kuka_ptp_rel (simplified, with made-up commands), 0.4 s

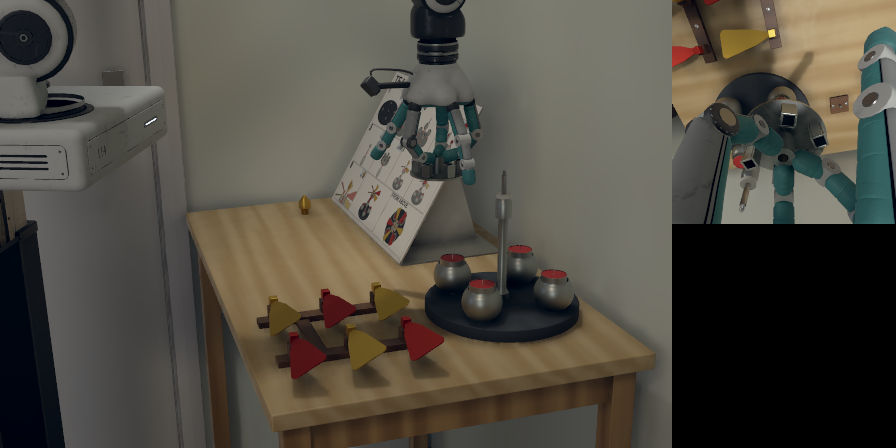R joints -21 34 98 0 48 -28, 581 204 1005, 0 0 -100, 66 76 0, 15, tips 0 -15 132, 98 -32 141, 9 12 132, -9 13 132, -90 -29 145. Torso joints 758. Base. Camera 655 -1158 1357, -16 94 -31, 99 16 -3

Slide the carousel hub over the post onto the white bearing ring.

PTP_REL {A1 4.22, A2 7.08, A3 -16.98, A4 0.10, A5 10.23, A6 7.86}
GRIP(0.2)
